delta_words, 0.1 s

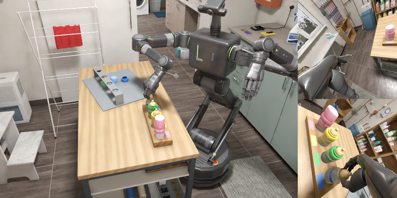R -8 817 1262, -20 97 17, -65 0 -76, 27, tips 14 24 124, 24 66 126, 6 66 125, -10 43 56, -22 42 51. L 460 633 1010, 0 100 0, 49 0 87, 96, tips 15 12 123, 21 -106 124, 4 -106 125, -13 -107 122, -28 -104 102. Base. Camera 950, -1 55 83, 100 2 0

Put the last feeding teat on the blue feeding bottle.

R right 0 close 14t501500500i500499500m500499500r500499500l500500500 L right 0 tipaway 0 B500500500
